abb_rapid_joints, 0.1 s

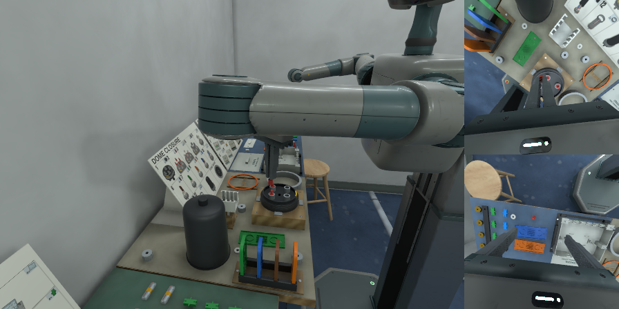R joints 75 101 -83 118 -91 83 -163, 351 -604 169, 0 0 -100, 0 100 0, 128. L joints 97 24 -99 130 -89 82 -26, 422 56 193, 1 0 -100, 75 -66 0, 6. Torso joints 741. Base. Camera 373 785 601, 22 -88 -41, -97 -22 -4
T_ROB_R: MoveAbsJ [75.4,101.5,-82.5,117.7,-90.7,82.6,-163.5], vmax, fine, tool0;
T_ROB_R: g_MoveTo 128.0;
T_ROB_L: MoveAbsJ [97.5,24.4,-98.9,129.9,-89.0,81.5,-26.0], vmax, fine, tool0;
T_ROB_L: g_MoveTo 6.5;
Set_torso [740.5];
Set_base [0.0,0.0,0.0];

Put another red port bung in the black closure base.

T_ROB_L: MoveAbsJ [93.7,18.7,-100.7,134.0,-94.3,80.6,-10.5], vmax, fine, tool0;
T_ROB_L: g_MoveTo 0.0;
